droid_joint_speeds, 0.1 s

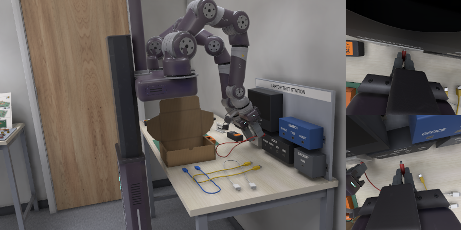R joints -14 42 52 95 12 -37 4, 409 -131 134, 47 -1 -88, -1 -100 0, 11. L joints -26 59 53 62 31 -23 -6, 457 44 55, 46 0 -89, -1 -100 0, 11. Torso joints 908. Base. Camera -247 -1296 540, 22 95 -22, 97 -25 -7

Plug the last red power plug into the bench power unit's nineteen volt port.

[0.00, 0.00, 0.00, 0.00, 0.00, 0.00, 0.00, 1.00, 0.07, 0.03, -0.25, 0.10, 0.25, 0.35, -0.30, 1.00, 0.000, 0.000, 0.000, 0.00]
